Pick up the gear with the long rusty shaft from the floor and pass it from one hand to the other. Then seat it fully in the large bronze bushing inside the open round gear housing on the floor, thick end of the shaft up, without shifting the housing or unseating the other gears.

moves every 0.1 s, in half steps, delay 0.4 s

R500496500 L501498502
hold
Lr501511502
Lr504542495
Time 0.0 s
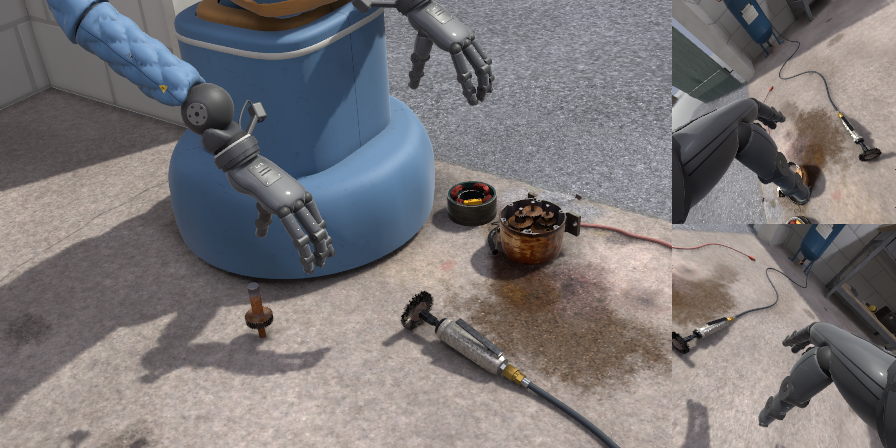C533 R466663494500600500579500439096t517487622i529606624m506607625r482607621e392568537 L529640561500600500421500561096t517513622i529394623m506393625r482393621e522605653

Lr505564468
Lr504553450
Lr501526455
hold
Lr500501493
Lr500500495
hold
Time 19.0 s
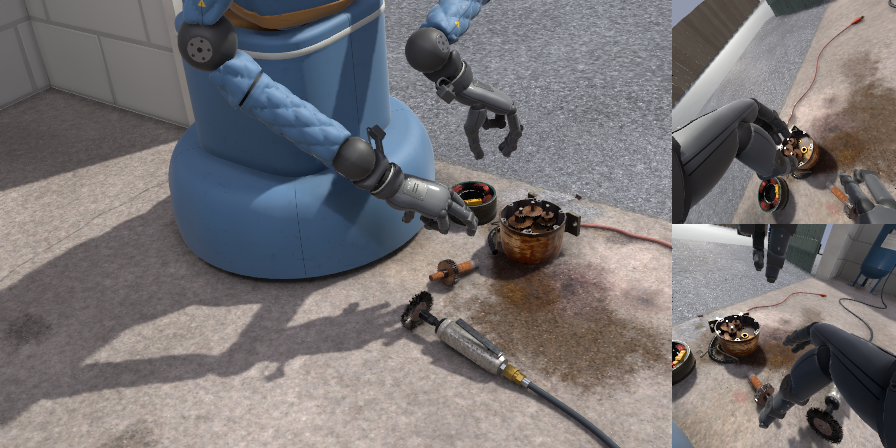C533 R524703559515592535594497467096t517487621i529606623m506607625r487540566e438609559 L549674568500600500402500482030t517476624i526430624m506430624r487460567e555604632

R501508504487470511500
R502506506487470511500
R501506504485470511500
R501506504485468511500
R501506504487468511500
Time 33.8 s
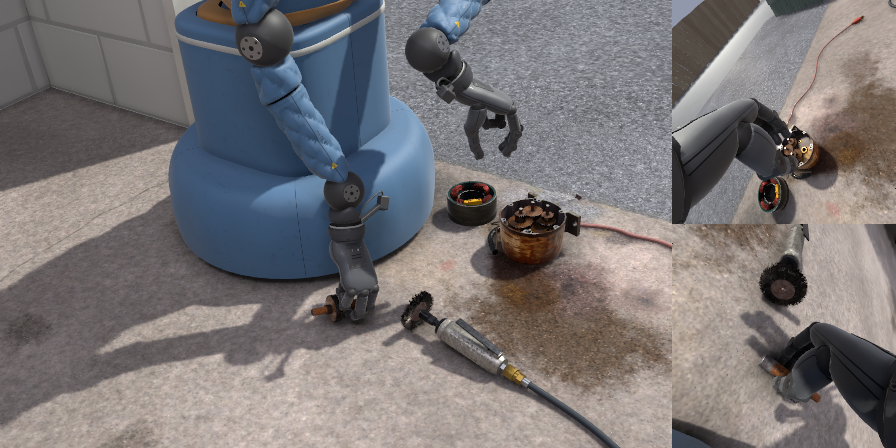C533 R482736546470593520537531412013t516531623i525561624m506560624r487540562e458612566 L549673568500600500402500482030t517476624i526430624m506430624r487460567e555604632

hold
hold
Rr500501499
hold
hold
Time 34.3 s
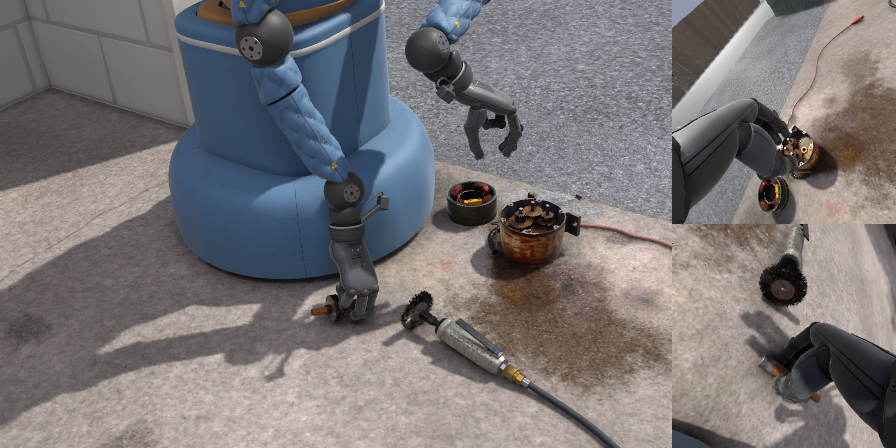C533 R482736546470593520537531412013t517530623i525561624m506560624r487541557e458612566 L549674568500600500402500482030t517476624i526430624m506430624r487460567e555604632

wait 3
R500490500
R500482500
R500472500t504528489i499486495m500486493r500501500
R501460497499500498500t504531487i499484494m500484492
R506444492503502489500t505535484i499482493m500482490
R512434486506504479500t505536483i498481492m500481489e414484500
R515438482506504473500e419484476
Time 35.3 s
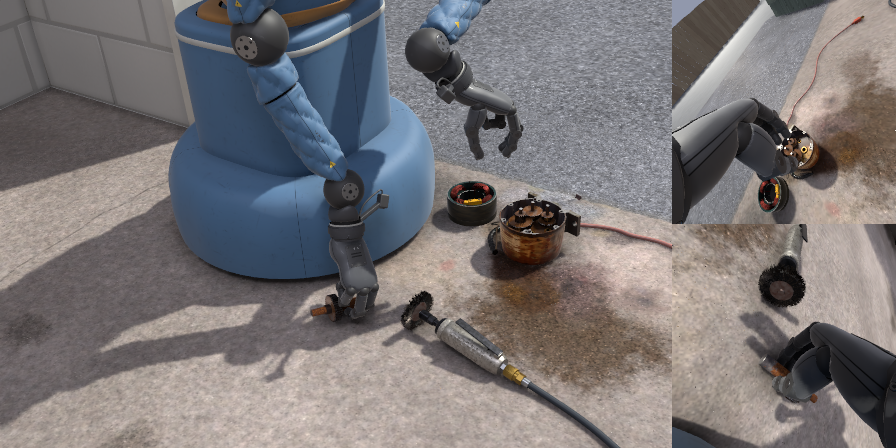C533 R482735546470593520537531412014t517530623i525561624m506560625r486542557e455612567 L549674568500600500402500482030t517476624i526430624m506430624r487460567e555604632

R518446484507504470500e435484473
R518448484509506470500e444484476
R518450484509506470500
R514458485507504475500
R511466488504502480500
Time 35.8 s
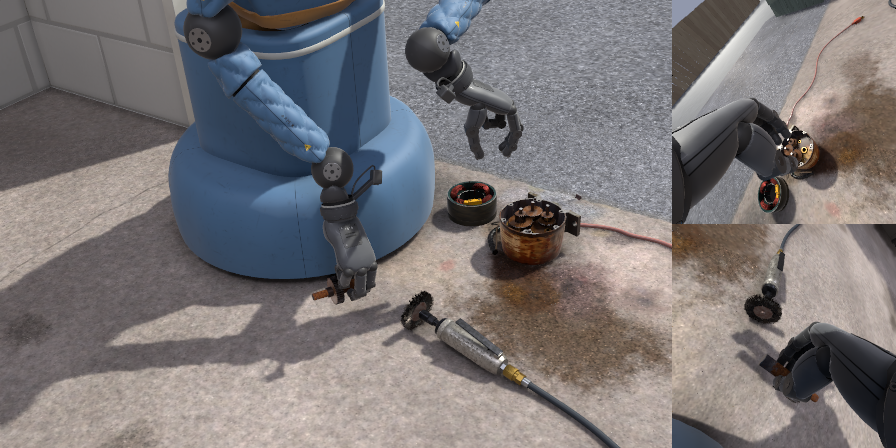C533 R485720543486596524539528412013t516531623i525561624m506560624r486543557e432607568 L549673568500600500402500482030t517476624i526430624m506430624r487460567e554604632

R508476491502502487500
R505484494502502493500
R503490497
R500494500499500498500
hold
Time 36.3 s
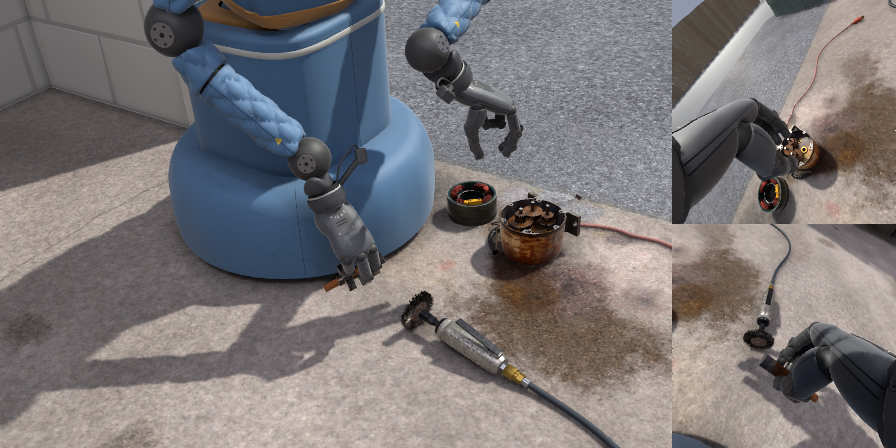C533 R490710540509595531542525413013t516531623i525561624m506560624r486543557e422604564 L549674568500600500402500482030t517476624i526430624m506430624r487460567e555604632

hold
hold
R511490503501502496500 L501490491497504505500
R523484505503504489500 L503480478495508512500
R532478507503504482500 L505470463493512517500
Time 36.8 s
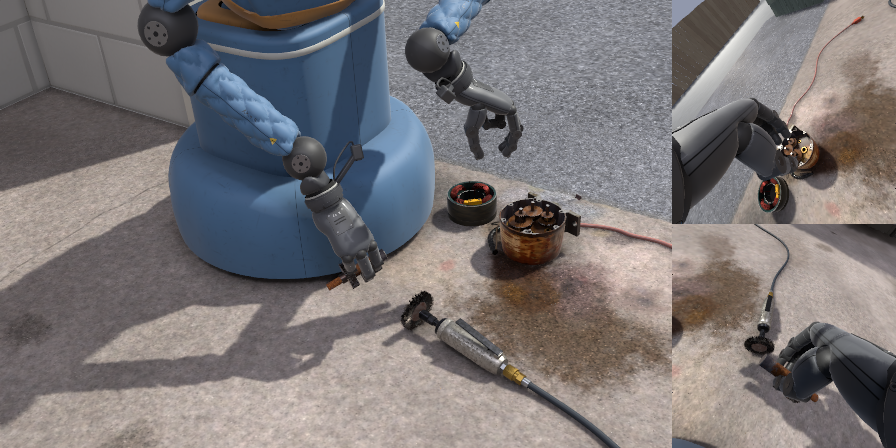C533 R491709539513594531542523413013t516531623i525561624m506560624r486543557e421603564 L549674568500600500402500482030t517476624i526430624m506430624r487460567e555604632

R538474509503506478500 L506464452490514520500
R548470512505506471500 L506464454492514519500
R552468513506506467500 L506468458494510514500
R557468513506508467500 L503476470496506508500
R557468513506508467500t507536483 L501484483
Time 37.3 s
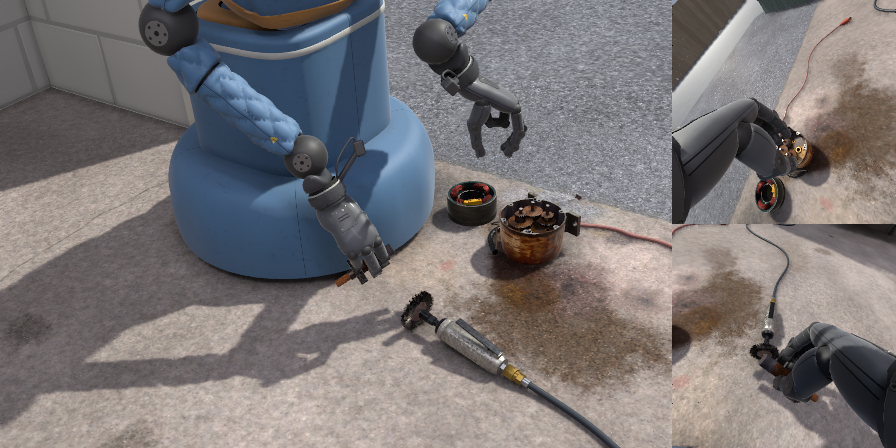C533 R495706540521592533542522412013t516531623i525560624m506560624r486543557e421603564 L550670563492600497401492488030t517476624i526430624m506430624r487460567e558603632

R557468513506508467500 L500492494
R557468513504508467500 L499494498499500503500
R557468515504508467500
R557468515506508467500 L500496500500500500500
R557470513506508467500
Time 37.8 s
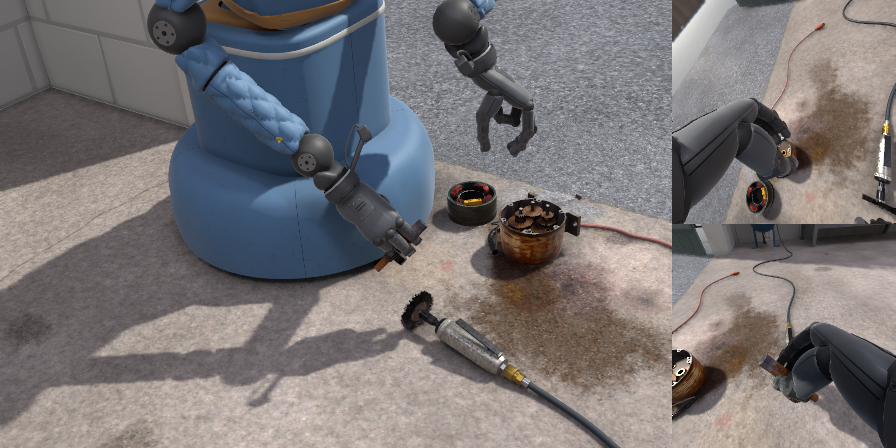C533 R511699543549580535542514410013t516531623i525560624m506560624r486543557e424605568 L550663553481598494402481496030t517476624i526430624m506430624r487460567e561600628

R559470513506508467500
R559470515506508467500
R557470515506508467500
R548474512505506471500
R537478509503504478500
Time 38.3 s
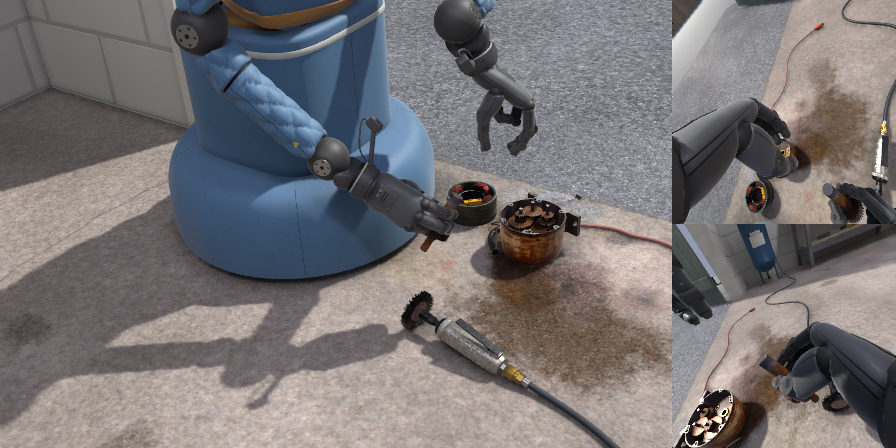C533 R529690547576555534537505407013t516531623i525561624m506560624r486543557e436608572 L550663552480598494402480496030t517476624i526430624m506430624r487460567e561600628

R525484507502504487500
R514490504502502493500
R507494502501500496500
hold
R503494501
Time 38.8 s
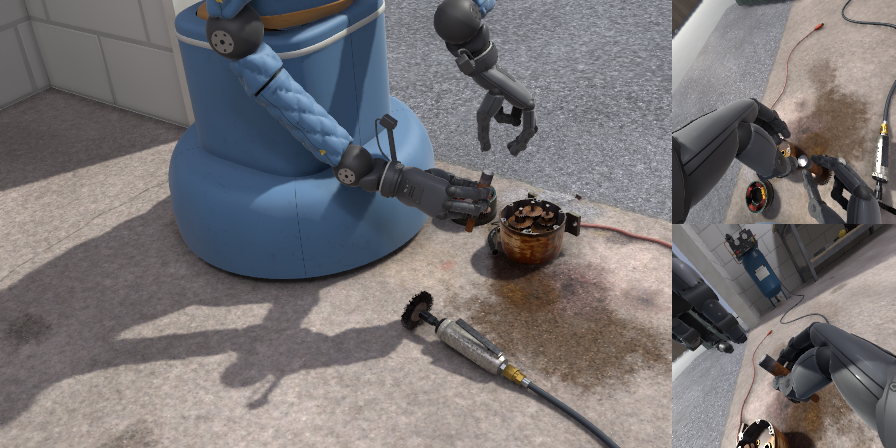C533 R542683550589533531533501405013t516531623i525561624m506560624r486543557e446610572 L550663552480598494402480496030t517476624i526430624m506430624r487460567e561600628

hold
hold
hold
L498512501499500504500e503496497
L496528499501500510500e508494491
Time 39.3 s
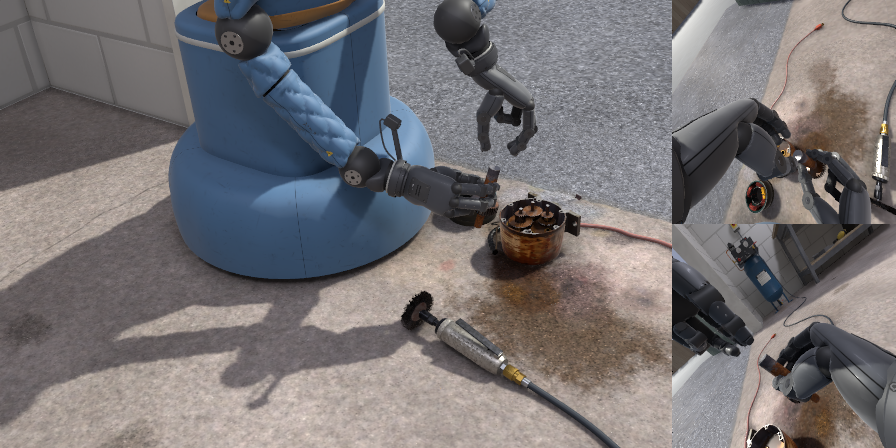C533 R544682551591529531532500405013t516531623i525561624m506560624r486543557e449611572 L550663552480598494402480496030t517476624i526430624m506430624r487460567e561600628

L495538497e506492486
L491540497e498492482
L491532499501500502500e495492485
L494522500e496494489
L496512499e496496493
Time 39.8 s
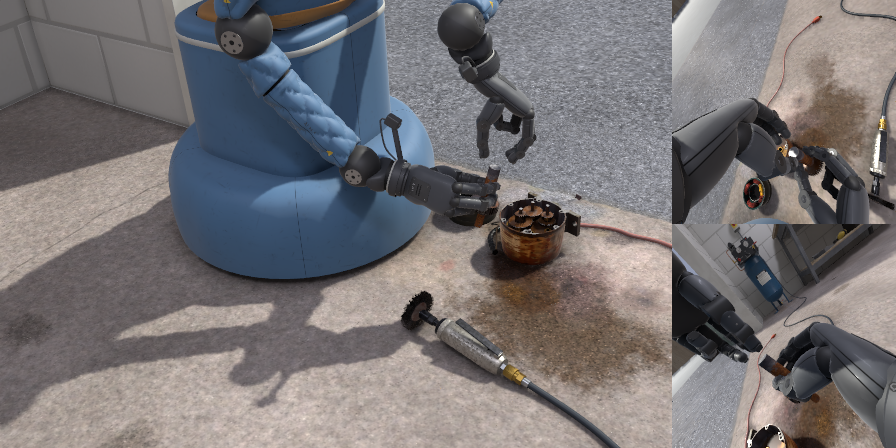C533 R545682551591529531532500405013t516531623i525561624m506560624r486543557e449611572 L550667552476597494403476496030t517476624i526430624m506430624r487460567e562599627

L496506501e497498497
hold
hold
hold
Lt500495500i500504500m500504500
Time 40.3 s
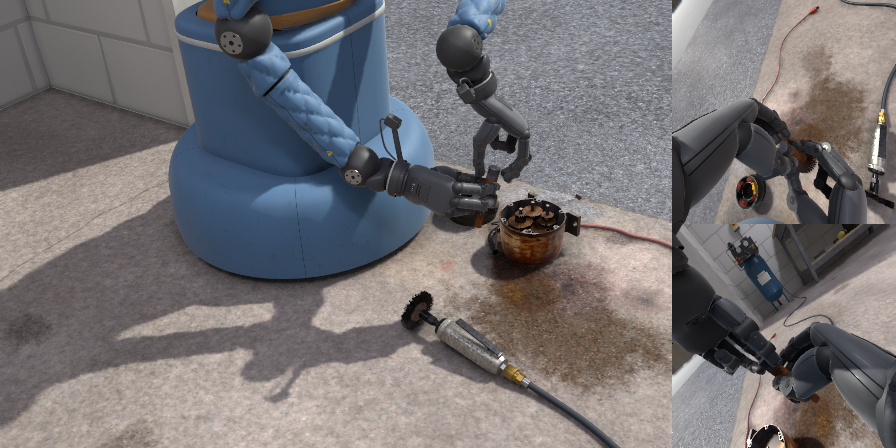C533 R544682551591529531532500405013t516531623i525561624m506560624r486543557e449611572 L548675552475597495403474496030t517476624i526430624m506430624r487460567e561598624

hold
Lt500495500i500504500m500504500
Lt500496500i500504500m500504500
Lt500496500i500504500m500504500
Lt500496500i500504500m500504500
Lt500501500i500504500m500504500
Lt500501500i500504500m500504500
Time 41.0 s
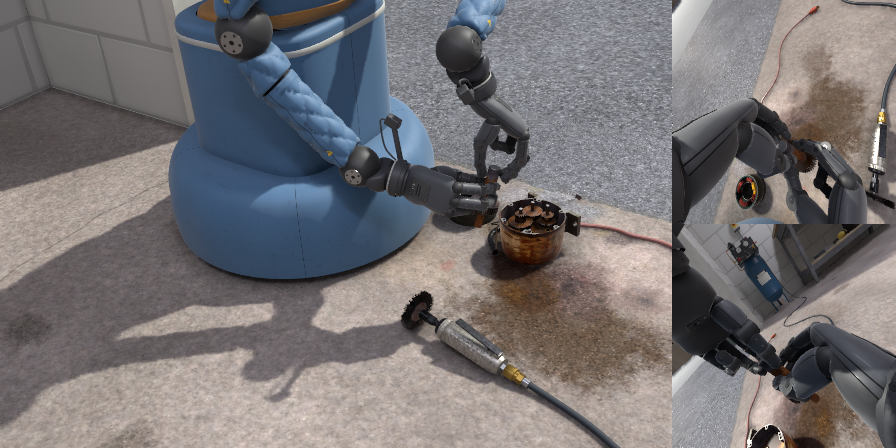C533 R545682551591529531532500405013t517531623i525561624m506560624r486543557e449611572 L548675552475597495403474496021t517471624i525434624m506434624r487460567e561598624

Li500505500m500505500
Lt500491498i500502499m500502499r500500499
Lt502475492i499509497m500508496r500500497
L498498501t505462483i499515493m500514492
Lt506461480i499518492m500517490r500500497
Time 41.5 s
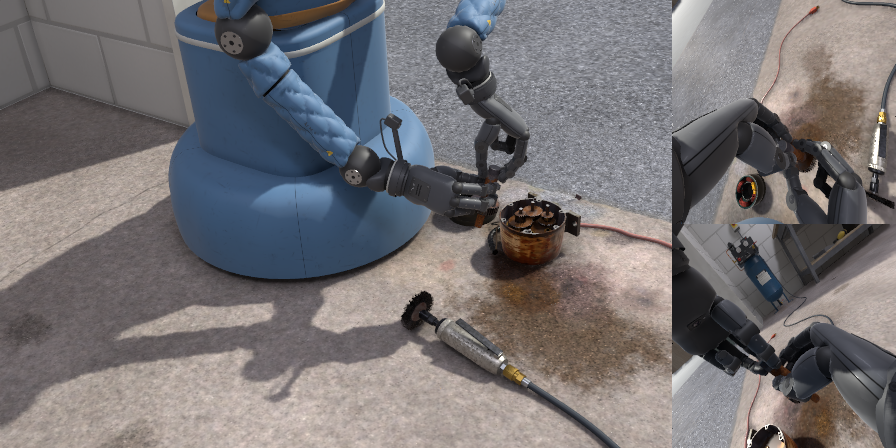C533 R545682551591529531532500405013t516531623i525560624m506560624r486543557e449611572 L548675552475597495403474496015t517471624i525439625m506439625r487460567e561598624

Li498520491m500519490r500500497
Lr500500497
Lt506463481r500500497
Lr500500497
hold
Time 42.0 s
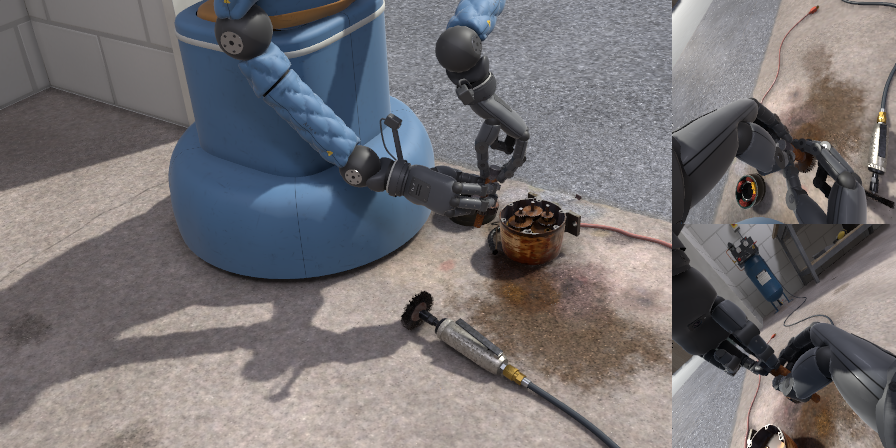C533 R545682551591529531532500405013t517531623i525561624m506560624r486543557e449611572 L548675552475597495403474496010t517466623i525440624m506440624r487460564e561598623

Lr500499497
hold
hold
R498496501t503519494i499490497m500490496 Lr500499499
Rt499500500i500499500m500499500
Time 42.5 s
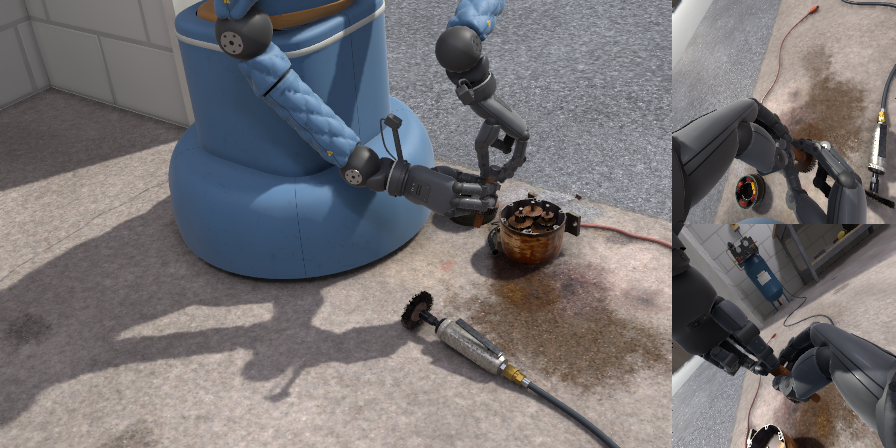C533 R545682551591529531532500405013t517531623i525561624m506560624r486543557e449611572 L548675552475597495403475496010t517466623i525440624m506440624r487460560e561598623

Rt500499500i500501500m500501500
Rt500499500i500501500m500502500
Rt501499499i500502499m500502499 L500496500
Rt501498500i500503500m500502500
Rt501492500i501510500m500509500r500498504
Rt500493500r500498506
